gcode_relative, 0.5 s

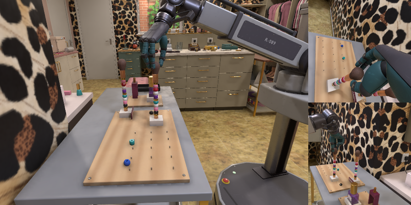R 669 -2 225, 0 -1 -100, 79 61 0, 36, tips 15 22 122, 24 72 123, 7 73 123, -9 31 79, -18 31 70. Base. Camera 808 599 316, -20 -91 -35, -98 22 -2

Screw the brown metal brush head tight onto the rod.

G91 G1 X0.9 Y-0.1 Z0.0 A-0.4 B-0.1 C-12.1 S12.6
M100 (thumb) 1.6 13.7 -3.7
M100 (index) -0.8 -9.3 -1.4
M100 (middle) -0.5 -7.3 -2.3
M100 (ring) 0.1 -0.9 -2.9
M100 (little) 0.4 0.2 -2.5
